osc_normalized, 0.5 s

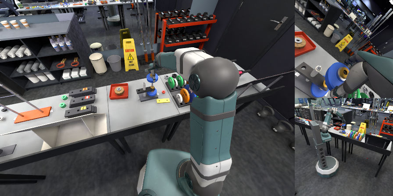R 619 268 1011, 0 0 -100, 91 41 0, 80, tips 15 0 125, 21 96 127, 4 95 125. Base. Head 11 53. Camera 14 188 1543, 60 12 -79, 19 -98 0

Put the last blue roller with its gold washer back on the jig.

[0.000, -0.004, -0.065, 0.000, 0.000, 0.000, -0.36, 0.000, 0.000, 0.000, 0.000, 0.000, 0.000, 0.000, 0.000, 0.000, 0.000, 0.000, 0.000, 0.000, 0.000]
